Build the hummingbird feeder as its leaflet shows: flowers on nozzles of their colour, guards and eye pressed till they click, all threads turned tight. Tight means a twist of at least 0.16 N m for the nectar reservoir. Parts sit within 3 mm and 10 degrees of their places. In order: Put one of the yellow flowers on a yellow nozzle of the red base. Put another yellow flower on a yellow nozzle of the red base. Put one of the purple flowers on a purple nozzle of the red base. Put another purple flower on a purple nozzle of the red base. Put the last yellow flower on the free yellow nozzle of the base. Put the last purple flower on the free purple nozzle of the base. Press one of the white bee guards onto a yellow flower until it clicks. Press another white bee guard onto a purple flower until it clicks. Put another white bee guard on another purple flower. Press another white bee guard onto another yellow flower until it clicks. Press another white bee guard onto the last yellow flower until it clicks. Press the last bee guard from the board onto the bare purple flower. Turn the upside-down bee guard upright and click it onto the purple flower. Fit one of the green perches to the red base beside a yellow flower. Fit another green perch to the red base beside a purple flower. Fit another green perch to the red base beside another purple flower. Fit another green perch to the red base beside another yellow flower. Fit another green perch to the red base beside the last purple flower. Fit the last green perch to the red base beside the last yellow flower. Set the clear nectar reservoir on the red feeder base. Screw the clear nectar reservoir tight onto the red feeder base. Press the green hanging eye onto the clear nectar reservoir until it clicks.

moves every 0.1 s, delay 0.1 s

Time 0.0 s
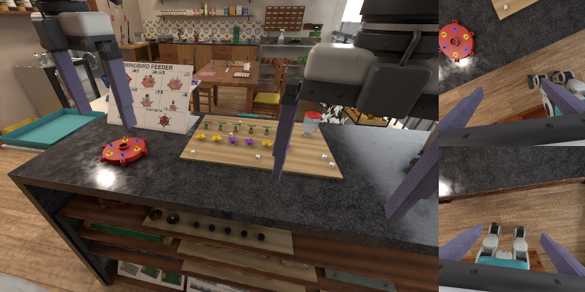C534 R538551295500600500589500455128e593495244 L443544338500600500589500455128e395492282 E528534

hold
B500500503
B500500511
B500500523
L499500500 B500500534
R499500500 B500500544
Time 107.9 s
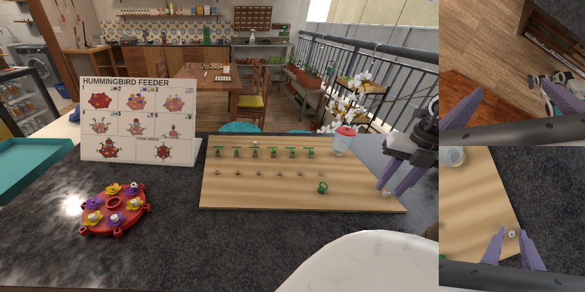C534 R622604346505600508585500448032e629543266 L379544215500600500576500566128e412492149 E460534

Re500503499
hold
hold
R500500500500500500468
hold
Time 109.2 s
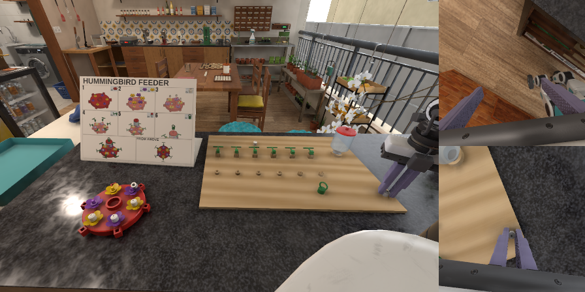C534 R622606346505600509585500448014e629544266 L379544215500600500576500566128e412492149 E460534

R492477501e500497505
R483470503500498500500e500496510
R466477506500496500500e499496518
R451489509499495500500e499497524
R442496511499493500500e497497530
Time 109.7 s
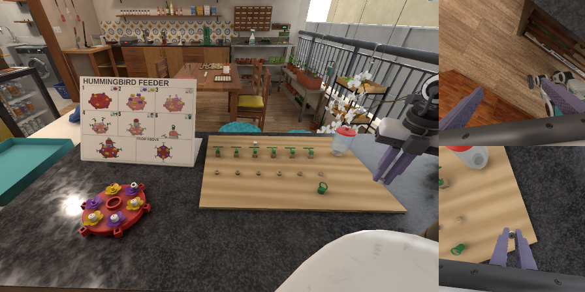C534 R610594348505599509587500451014e628542270 L379544215500600500576500566128e412492149 E460534

R439499511500493500500e495499533
R438500510500493501500
R438500509500493501500
R438500509500493501500
R437501508500493501500
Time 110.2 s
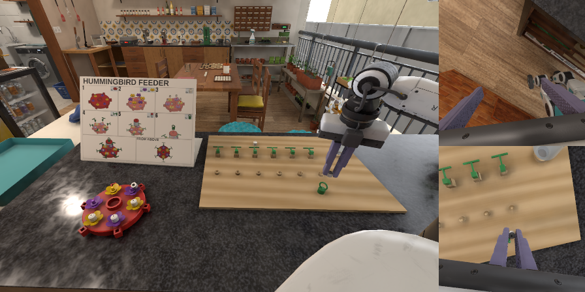C534 R577594353505599509593499463014e624541289 L379544215500600500576500566128e412492149 E460534

R437501507500493501500
R438500506500492501500
R438499505500492501500
R438500504500493501500
R438500503501493500500
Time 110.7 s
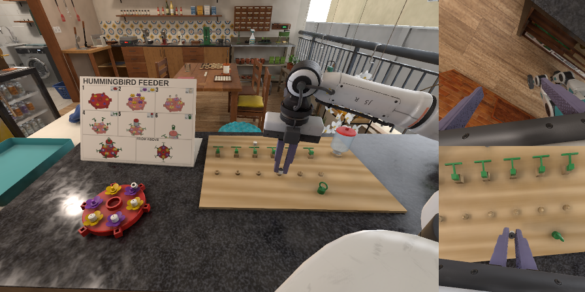C534 R542594356503600509597499477014e609540315 L379544215500600500576500566128e412492149 E460534

R438500502501493500500e455500537 Le500500500
R438500501500493501500
R438500500500493501500
R438501498500493501500
R438500497501493501500
